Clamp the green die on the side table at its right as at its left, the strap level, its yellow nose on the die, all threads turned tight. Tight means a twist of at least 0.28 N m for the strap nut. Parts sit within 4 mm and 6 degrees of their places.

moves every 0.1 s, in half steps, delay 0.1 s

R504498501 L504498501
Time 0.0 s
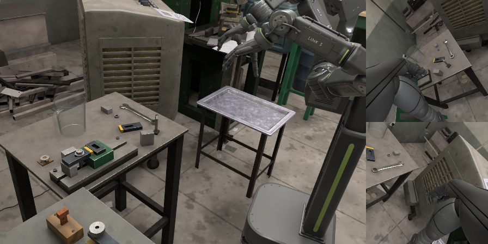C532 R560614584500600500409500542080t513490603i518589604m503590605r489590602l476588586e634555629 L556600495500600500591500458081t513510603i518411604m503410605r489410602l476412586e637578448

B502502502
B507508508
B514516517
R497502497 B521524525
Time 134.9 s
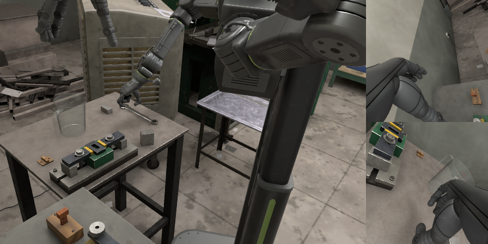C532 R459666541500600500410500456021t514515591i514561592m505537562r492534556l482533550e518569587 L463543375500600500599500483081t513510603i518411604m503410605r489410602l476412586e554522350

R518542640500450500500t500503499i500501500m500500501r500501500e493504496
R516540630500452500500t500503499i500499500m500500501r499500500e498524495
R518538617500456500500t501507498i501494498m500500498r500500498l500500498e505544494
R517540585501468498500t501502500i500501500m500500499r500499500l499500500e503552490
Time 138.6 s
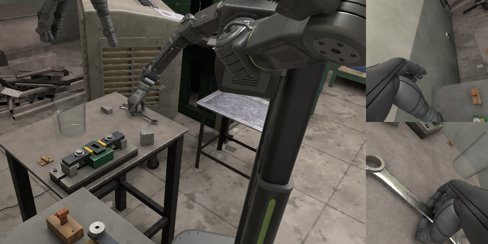C532 R463695573499600500436499423011t514522590i515555591m505536562r492534555l482533550e517592578 L463543375500600500599500483081t513510603i518411604m503410605r489410602l476412586e554522350

Rt500503501i500496501
Rt500502500i500498500
Rt502511495i502490495m500500498r500500498l500500498
Rt503519490i504483489m500500497l501500498
R502502501t503521489i504481488r500500497
R502494501t503521490i504480489m500500497l501500498
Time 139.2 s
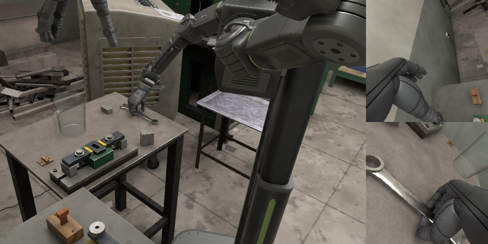C532 R463695574500600500436499423006t514525589i515552589m505536560r492534554l482533549e517592578 L463543375500600500599500483081t513510603i518411604m503410605r489410602l476412586e554522350

R502486501t503521490r500500498
R502476501t503521489m500500497r500500498l500500498
R503468499i504481487r500500498l500500498
R503464499
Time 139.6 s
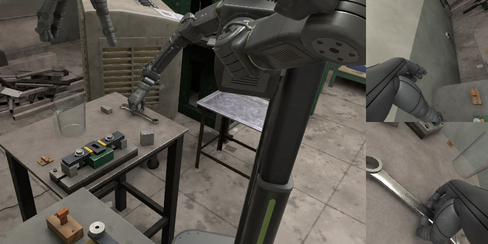C532 R463694574500600500436500423006t514525590i515551591m505536557r492534552l482533547e518591579 L463543375500600500599500483081t513510603i518411604m503410605r489410602l476412586e554522350

R504468500t503522487m500500498r500500498l500501498
R503478499
hold
Rm500501498r500501499l500501499
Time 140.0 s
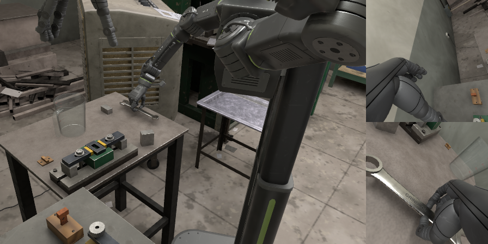C532 R464689574499600500436500423005t514526590i515551591m505536555r492533549l482534544e519586582 L463543375500600500599500483081t513510603i518411604m503410605r489410602l476412586e554522350

hold
hold
R500490496500494500500
R501484489500486500500r500501499l500500499
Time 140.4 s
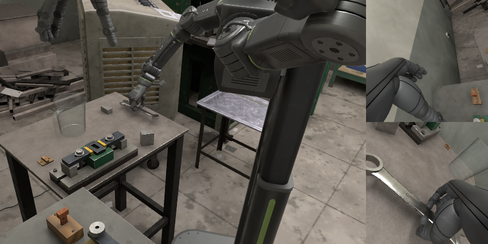C532 R464689574500600500436499423006t514526590i515551591m505537553r492534548l482535543e519586583 L463543375500600500599500483081t513510603i518411604m503410605r489410602l476412586e554522350

R500480478500476500500
R498478465500468500500
R498476456500458500500
R499474450500454500500
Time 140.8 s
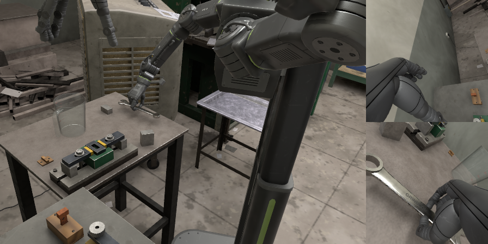C532 R464687572500600500442500418006t514526590i515551591m505537553r492535547l482535543e518584583 L463543375500600500599500483081t513510603i518411604m503410605r489410602l476412586e554522350

R499472445500450500500
R499472445500450500500e472488488
R499472445500450500500e477492488
R501472446498450499500e478496486
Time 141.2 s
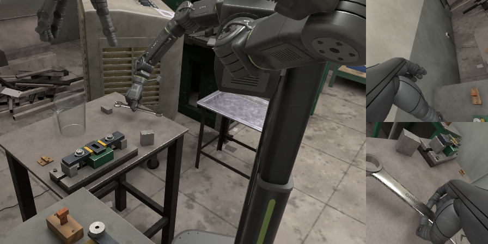C532 R463683563499600500468500405006t514526590i515551591m505537553r492535547l482535543e513581581 L463543375500600500599500483081t513510603i518411604m503410605r489410602l476412586e554522350

R498472447500450500500
R498472447500450500500
R497472445500450500500
R499474445500450500500
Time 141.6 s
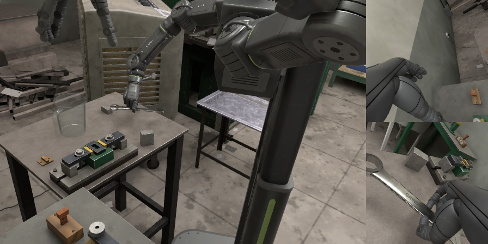C532 R462679554500600500495500400006t514526590i515551591m505537553r492535547l482535543e509579579 L463543375500600500599500483081t513510603i518411604m503410605r489410602l476412586e554522350

R499474445498450499500e470496476
R499472445498450499500e470498476
R498472447497450501500
R498472447499448502500
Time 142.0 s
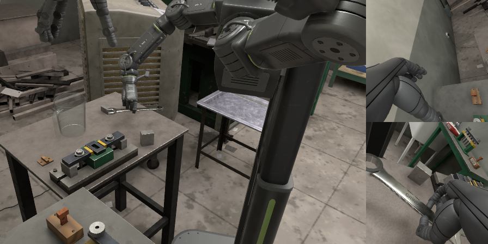C532 R462675545500600499523499403006t514526590i515551591m505537553r492535547l482535543e504578575 L463543375500600500599500483081t513510603i518411604m503410605r489410602l476412586e554522350

R498474447499450502500
R499472445500450500500
R499472445500450500500
R499472445500450500500
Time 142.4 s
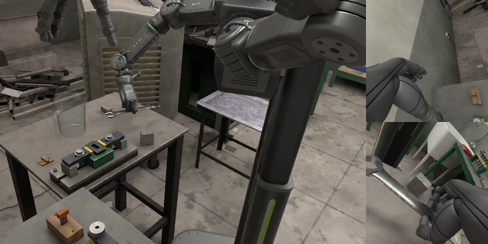C532 R461671537499600498549499413006t514526590i515551591m505537553r492535547l482535543e499576571 L463543375500600500599500483081t513510603i518411604m503410605r489410602l476412586e554522350

R498472447500450500500
R498474447500450500500
R499474445500450500500
R501476446499450502500
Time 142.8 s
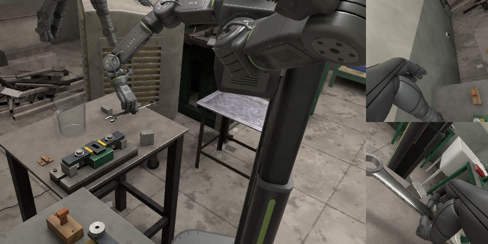C532 R461667529500600498568499427006t514526590i515551591m505537553r492535547l482535543e493574564 L463543375500600500599500483081t513510603i518411604m503410605r489410602l476412586e554522350

R501486451499452502500
R501498458499456502500
R501512471500464500500
R501520485500474500500
